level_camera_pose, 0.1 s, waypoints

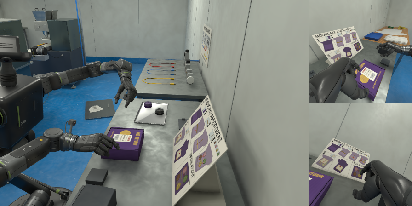R -159 535 703, 72 68 13, 69 -68 -24, 33, tips 15 14 124, 15 79 125, 6 44 74, -10 40 66, -21 39 59. L -158 465 998, -34 82 -47, -74 7 67, 40, tips 15 -9 124, 15 -84 125, 6 -44 74, -10 -40 66, -22 -39 60. Base. Camera 656, 1 42 91, 100 -2 0
R460634426572568513569432476033t500500500i500500500m500500500r500500500l500500500 L460616499466582453426507567040t500500500i500500500m500500500r500500500l500500500 B500500500

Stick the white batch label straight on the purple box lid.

done
